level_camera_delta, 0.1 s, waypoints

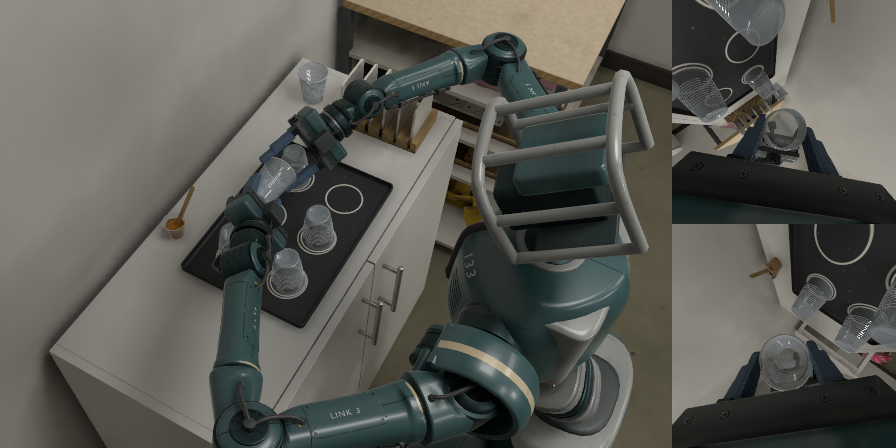R -75 1030 886, -74 34 -58, 57 76 -29, 61. L -95 1024 832, 8 32 94, -57 -77 30, 51. Base. Camera 2002, 2 80 60, 100 -3 0

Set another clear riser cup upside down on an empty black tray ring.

R500498501500500500499 L500501500499500500497 B499500500
